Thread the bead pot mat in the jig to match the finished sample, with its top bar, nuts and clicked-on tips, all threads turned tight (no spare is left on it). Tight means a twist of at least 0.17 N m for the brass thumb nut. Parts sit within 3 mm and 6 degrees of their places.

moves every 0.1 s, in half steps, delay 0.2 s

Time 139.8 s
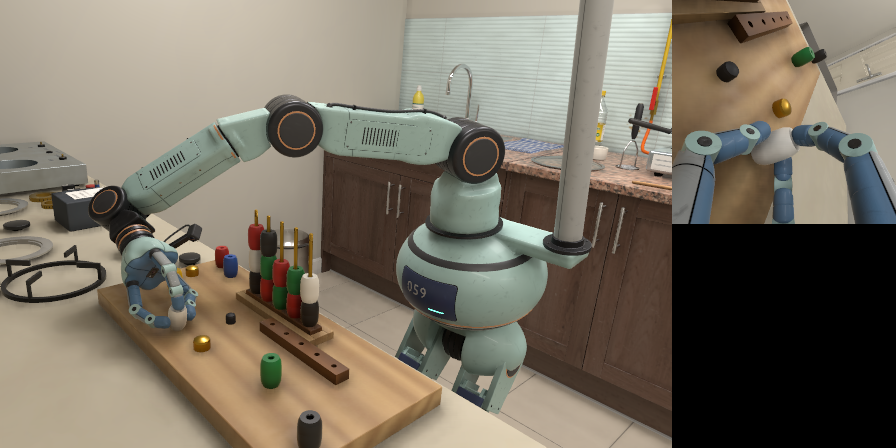C518 R441596429560539430447454428024t500477647i514508644m481510646e479534494

R500496500t500502499i499499499m502498499
R500494500t500499500i501501500m499500500
R500494500t500497500i503502500m497501500
Rt500495500i505503500m496502500
Rt500492500i510505502m493505500
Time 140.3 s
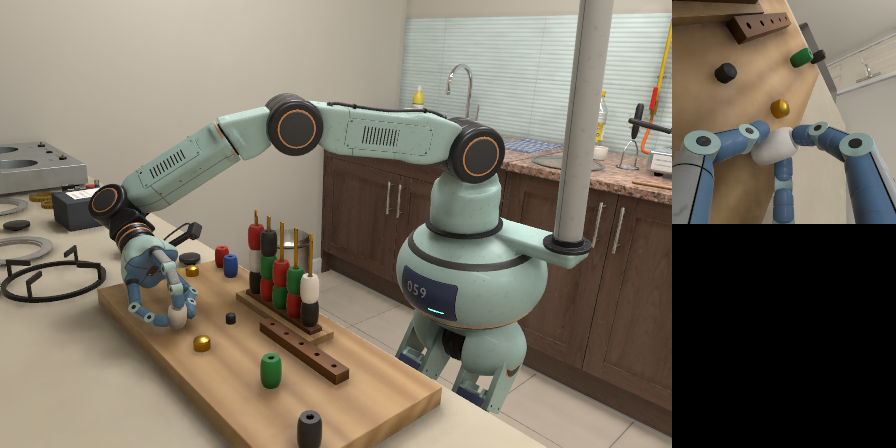C518 R441595429560539430447454428027t500476647i515509644m480511647e479534494

Rt500495500i509505502m494504500
Ri507504502m497503500
Rm499501500
hold
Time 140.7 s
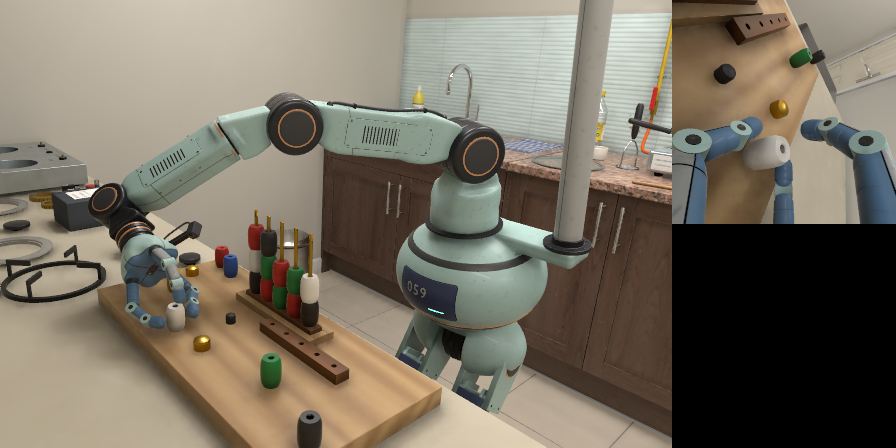C518 R441595429560539430447454428043t500469647i524514646m473515647e479534494

R500494500i501501500
R500468500
R500446500502500501500
R501454498508498509500i501500500
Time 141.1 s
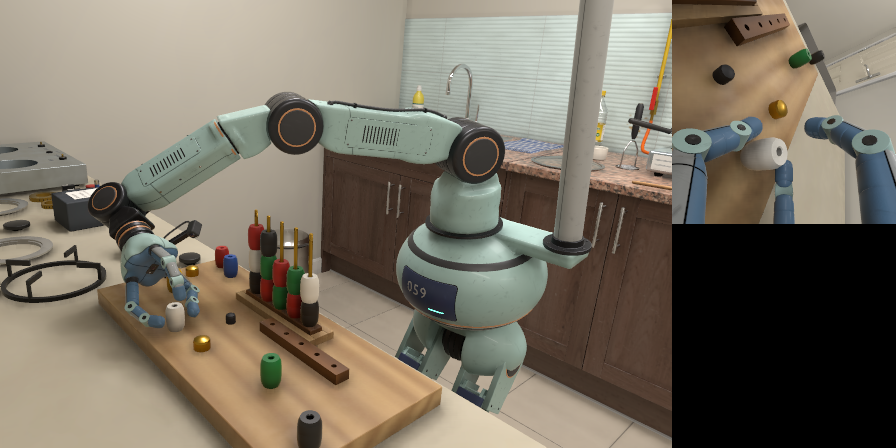C518 R441594429560539430447454428045t500469647i526515646m473515647e479533494

R501472498516494519500
R502484497522492524500
R502490497524492525500
R501492498523492527500
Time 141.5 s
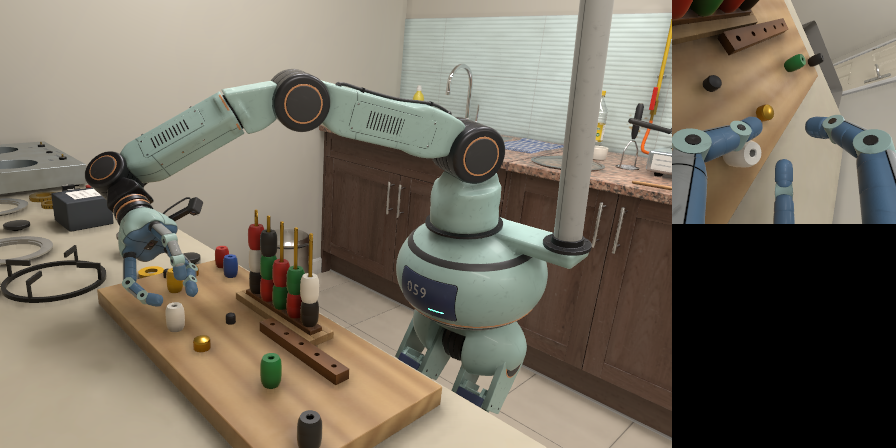C518 R441585429558550436454455424046t500469647i527515646m473515647e482523493

R502494497523492527500
R502494497524492525500
R502494497524490525500
R502494497524492525500
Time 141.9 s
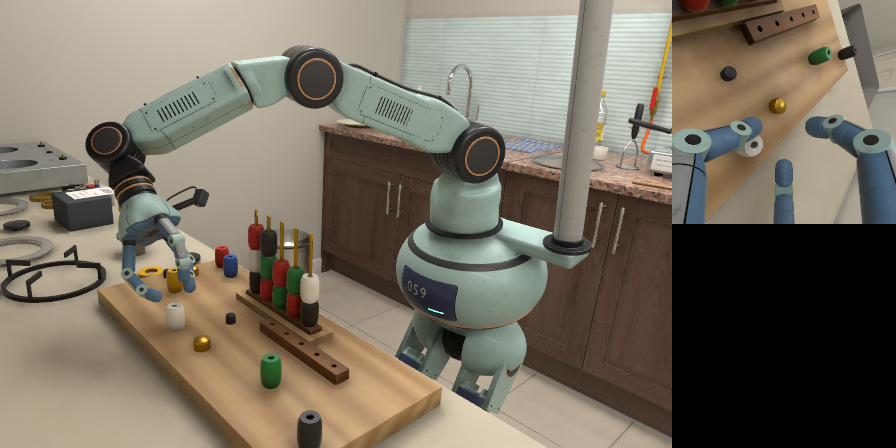C518 R442584429549571449467461414046t500469647i527515646m473515647e487512490

R502494497524492525500
R502494497523492527500
R504494495523492527500
R504494495523492527500
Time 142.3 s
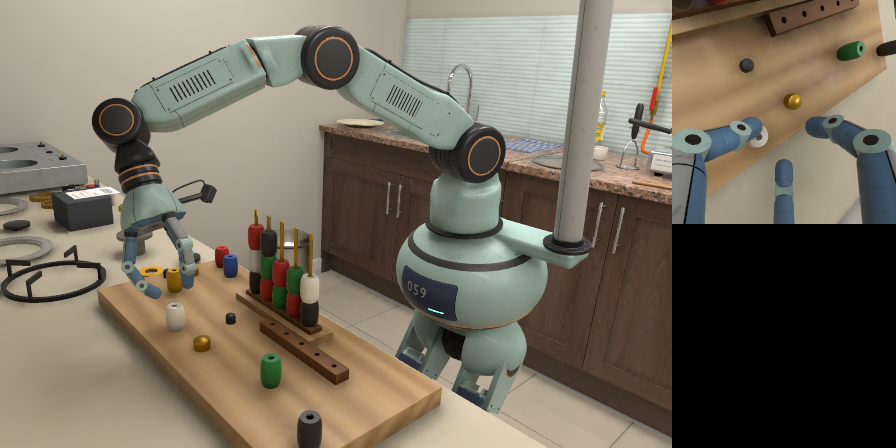C518 R442584429536586465479471407046t500469647i527515646m473515647e493504485

R502496497524492525500
R504496498522492524500
R504496498521492523500
R502496497519494521500
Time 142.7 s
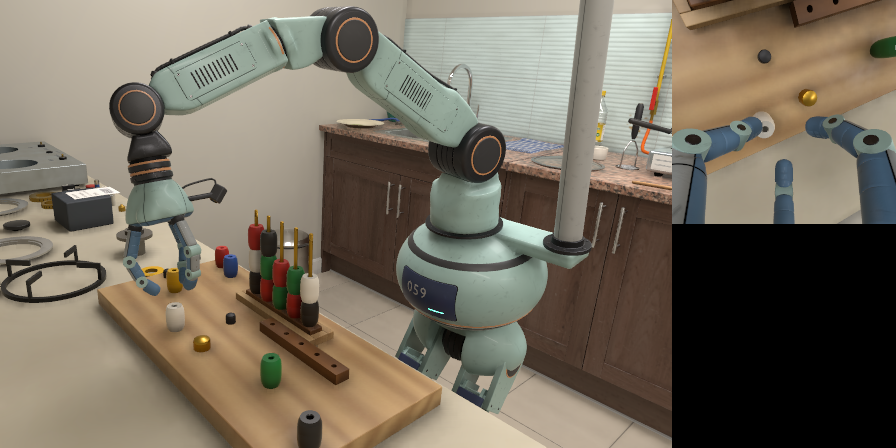C518 R442583428520596482489484402046t500469647i527515646m473515647e500497481

R502498497517496517500
R502498497514496515500
R501498498512494514500
R501500498508496509500
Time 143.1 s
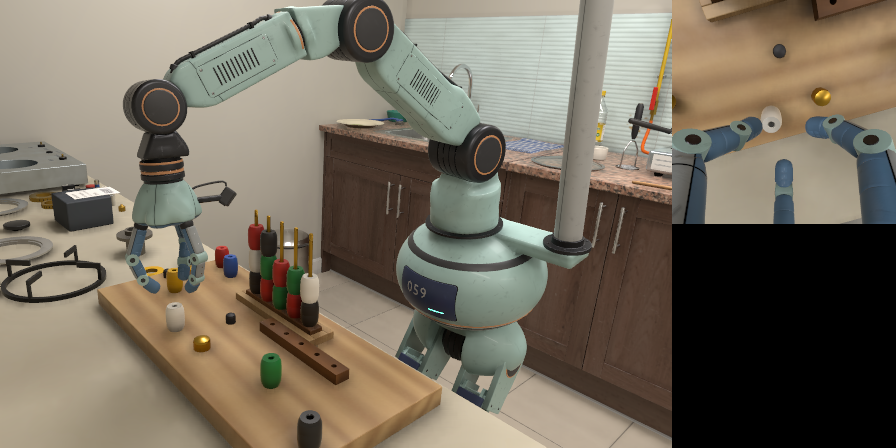C518 R442582428506600495495495400046t500469647i527515646m473515647e505492478

hold
R500500500
hold
R500500500500502500500m501500500
R500504500500510500500t500504499i495497499m505497499
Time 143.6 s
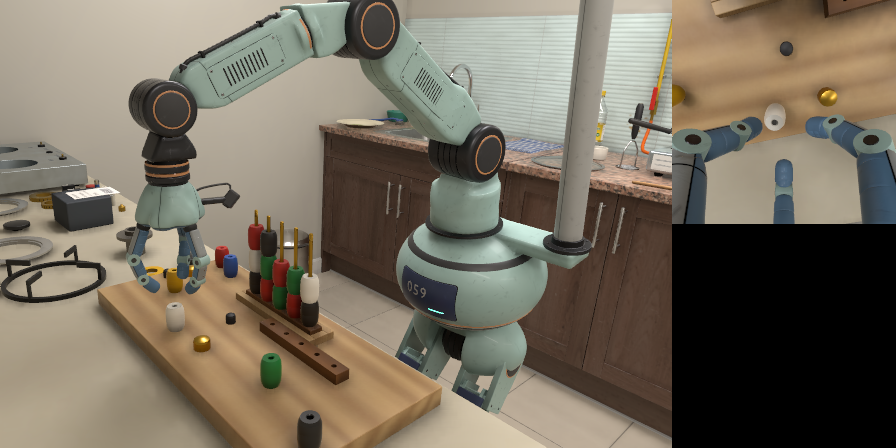C518 R442582428501600500497500400046t500469647i527515646m473515647e507491477

R499506502500520500500t500503500i498499500m502499500
R498508503500528500500t500504499i496498499m504497499
R498508503500532500500t500500501i500500501m499500500
R498510503500532500500t500499500
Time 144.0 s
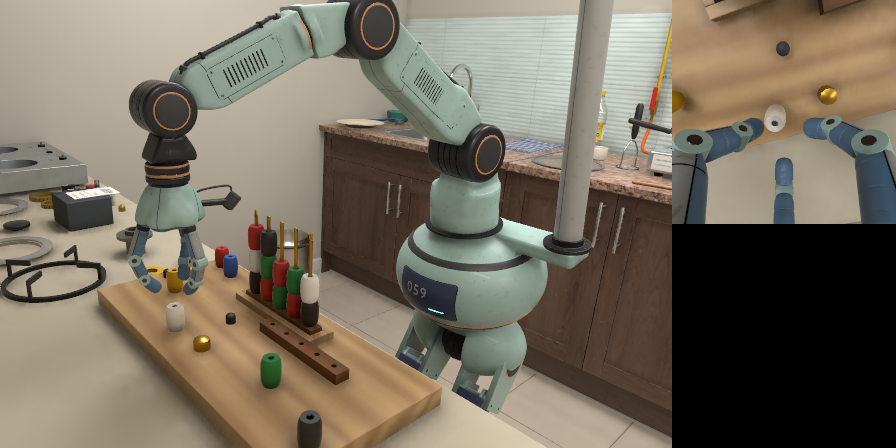C518 R442583428501600500489500401040t500472646i524514646m476514646e507491477

R498510503500534500500
R498510503500534500500
R496510505502534501500
R496510505502534501500
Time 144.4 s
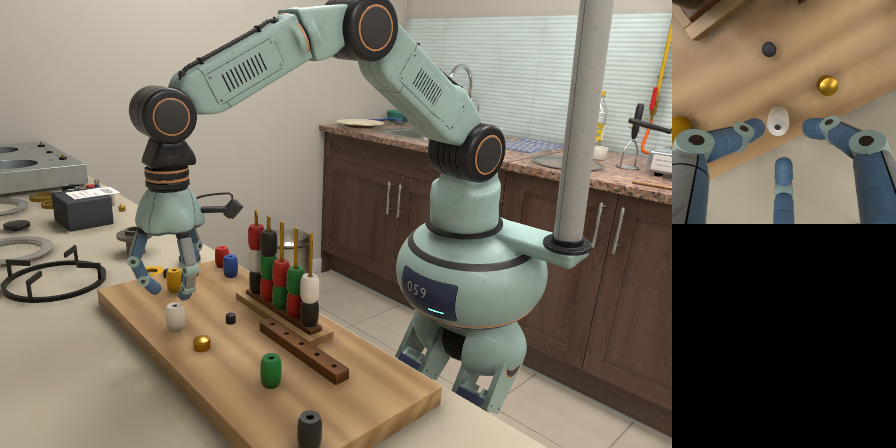C518 R441585429500600500465500406040t500471646i524514647m476514646e507492477

R498508503500534500500
R498508503500534500500
R496508502500532500500
R496508502500526500500
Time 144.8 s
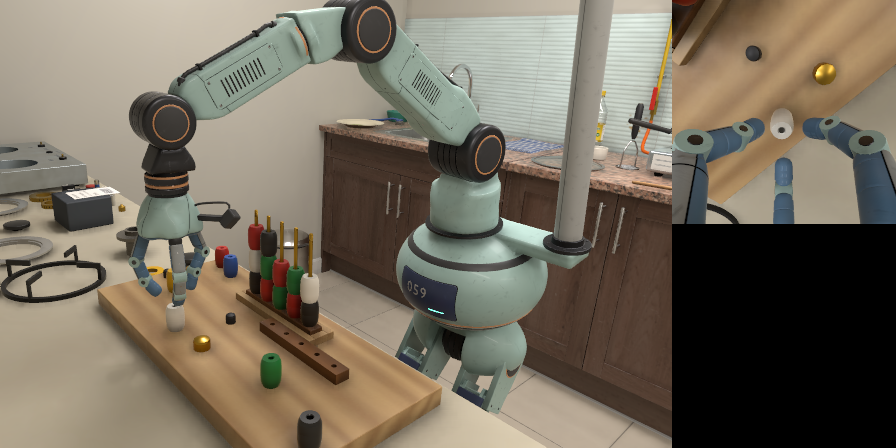C518 R441587430500600500442500418041t500471646i524514647m475514646e506493477

R499506502500518500500
R500502500500510500500
R500500500
hold
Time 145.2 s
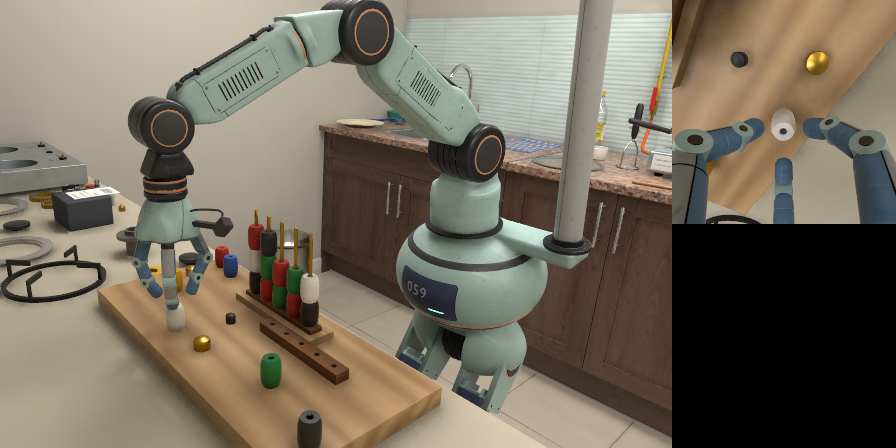C518 R440589430500600500427500432041t500471646i524514647m475514646e505494476

hold
R502518501t500504500i495497499m504498500
R502536501
R500536500t500504500i495497499m504498500
